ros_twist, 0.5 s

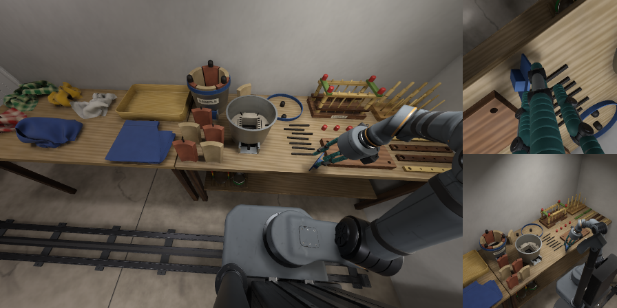R 373 -191 109, 23 19 -96, -21 97 14, 39. Base. Camera 10 173 675, 54 3 -84, 6 -100 0

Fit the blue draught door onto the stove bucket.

twist: {linear: {x: -0.004, y: -0.084, z: -0.022}, angular: {x: 0.34, y: 0.29, z: -1.21}}
gripper: {position: 0.039}
cmd_vel: {linear: {x: 0.000, y: 0.000}, angular: {z: 0.000}}
